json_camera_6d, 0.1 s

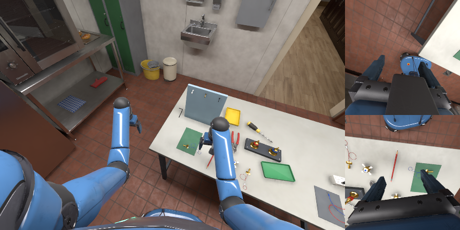R 207 185 795, 0 63 78, -99 -12 10, 94. L -249 89 874, 0 63 78, 99 12 -10, 94. Base. Camera 895, 1 -63 -78
{"right": {"position": [0.207, 0.185, 0.795], "rotation": [-0.151, 0.766, -0.625, -0.989, -0.116, 0.096], "gripper": 0.094}, "left": {"position": [-0.249, 0.089, 0.874], "rotation": [0.150, -0.767, 0.624, 0.989, 0.116, -0.095], "gripper": 0.094}, "base": [0.000, 0.000, 0.000]}

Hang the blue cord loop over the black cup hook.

{"right": {"position": [0.212, 0.187, 0.794], "rotation": [-0.151, 0.768, -0.623, -0.989, -0.121, 0.091], "gripper": 0.094}, "left": {"position": [-0.244, 0.089, 0.870], "rotation": [0.151, -0.768, 0.623, 0.989, 0.121, -0.091], "gripper": 0.094}, "base": [0.002, 0.019, 0.032]}
